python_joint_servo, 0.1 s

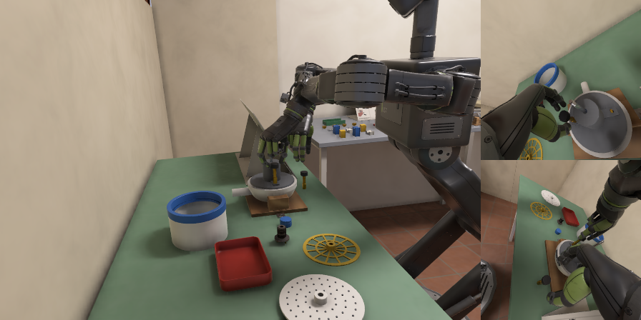R joints 96 39 -99 126 73 -50 30, 371 -11 126, 0 0 -100, 44 90 0, 68, tips 15 5 124, 24 89 126, 6 89 126, -10 40 66, -22 39 59. L joints 102 33 -101 116 61 -92 109, 477 117 150, 1 -1 -100, -91 -41 -1, 32, tips 15 -23 124, 24 -71 125, 6 -70 125, -10 -40 66, -21 -39 60. Torso joints 393. Base. Camera 519 1033 457, 6 -95 -31, -100 -4 -7
right.servo_j([1.675, 0.674, -1.719, 2.196, 1.271, -0.872, 0.531])
right.gripper.move(0.068)
right.move_thumb(0.015, 0.005, 0.124)
right.move_index(0.024, 0.089, 0.126)
right.move_middle(0.006, 0.089, 0.126)
right.move_ring(-0.010, 0.040, 0.066)
right.move_little(-0.022, 0.039, 0.059)
left.servo_j([1.783, 0.568, -1.765, 2.029, 1.071, -1.614, 1.894])
left.gripper.move(0.032)
left.move_thumb(0.015, -0.023, 0.124)
left.move_index(0.024, -0.071, 0.125)
left.move_middle(0.006, -0.070, 0.125)
left.move_ring(-0.010, -0.040, 0.066)
left.move_little(-0.021, -0.039, 0.060)
torso.move(0.393)
base.move(0.000, 0.000, 0.000)

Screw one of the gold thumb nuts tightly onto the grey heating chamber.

right.servo_j([1.643, 0.672, -1.733, 2.188, 1.230, -0.858, 0.534])
right.gripper.move(0.057)
right.move_thumb(0.015, 0.015, 0.124)
right.move_index(0.024, 0.080, 0.126)
right.move_middle(0.006, 0.080, 0.126)
right.move_little(-0.021, 0.039, 0.058)
left.servo_j([1.766, 0.501, -1.750, 1.967, 1.119, -1.735, 2.061])
left.gripper.move(0.027)
left.move_thumb(0.015, -0.028, 0.124)
left.move_index(0.024, -0.066, 0.125)
left.move_middle(0.006, -0.066, 0.125)
left.move_ring(-0.010, -0.040, 0.065)
left.move_little(-0.021, -0.039, 0.059)
